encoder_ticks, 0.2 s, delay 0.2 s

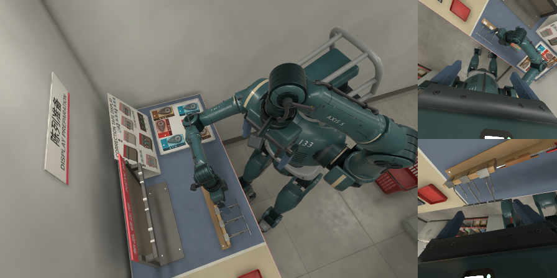R joints 61 30 -64 104 89 -89 96, 397 -34 161, -20 39 -90, -51 -83 -25, 110. L joints 158 2 -119 54 158 -115 49, 351 29 623, 0 0 -100, 0 -100 0, 110. Torso joints 446. Base. Camera 639 166 1106, -34 -43 -84, -77 64 -1
2746,2395,1322,3227,3056,1038,3137,110,3849,2073,697,2661,3844,736,2610,110,446,0,0,2048

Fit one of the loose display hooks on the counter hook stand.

2905,2210,1143,3201,3005,1035,3294,110,3849,2072,697,2660,3844,735,2610,110,446,0,0,2048
